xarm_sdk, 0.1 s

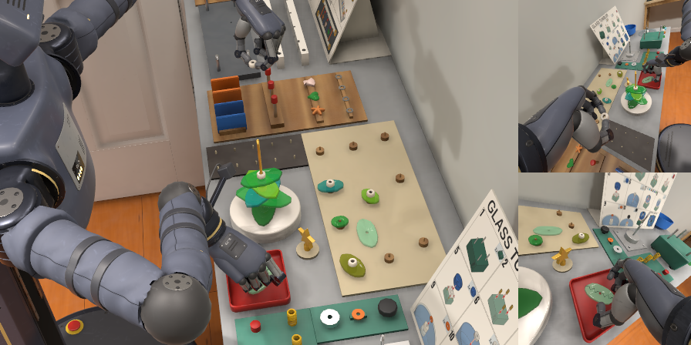R 433 -164 846, 17 19 -97, 74 -67 0, 31, tips 16 15 107, 16 78 108, 6 43 74, -10 41 64, -22 39 58. L 460 179 1056, -23 -25 -94, -74 67 0, 4, tips 18 -33 106, 19 -60 108, 7 -44 67, -10 -41 60, -21 -41 54. Camera 459 -1107 2012, -1 72 -69, 99 -7 -8
right.set_servo_cartesian([433.2, -163.9, 846.0, 180.0, -14.9, 48.2])
right.set_gripper_position(273)
right.move_thumb(15.5, 14.6, 107.3)
right.move_index(15.9, 77.6, 107.6)
right.move_middle(6.3, 43.2, 74.3)
right.move_ring(-9.8, 41.2, 64.4)
right.move_little(-21.7, 39.5, 58.3)
left.set_servo_cartesian([460.3, 179.4, 1055.7, 179.8, -20.0, -132.3])
left.set_gripper_position(36)
left.move_thumb(18.0, -32.5, 106.1)
left.move_index(18.6, -59.6, 107.7)
left.move_middle(6.8, -43.5, 67.4)
left.move_ring(-10.2, -40.9, 60.4)
left.move_little(-21.2, -40.7, 54.2)

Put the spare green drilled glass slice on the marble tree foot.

right.set_servo_cartesian([439.0, -161.4, 878.8, 180.0, -14.9, 50.2])
right.set_gripper_position(269)
right.move_thumb(16.3, 15.6, 107.2)
right.move_index(15.8, 78.2, 106.8)
right.move_middle(6.3, 43.2, 74.5)
right.move_ring(-9.8, 40.2, 65.4)
right.move_little(-21.5, 39.5, 59.0)
left.set_servo_cartesian([460.1, 179.5, 1056.0, 179.7, -20.0, -132.4])
left.set_gripper_position(15)
left.move_thumb(17.8, -33.4, 105.3)
left.move_index(18.3, -56.6, 106.3)
left.move_middle(6.8, -43.5, 67.5)
left.move_ring(-10.3, -41.3, 60.0)
left.move_little(-20.8, -40.9, 53.6)
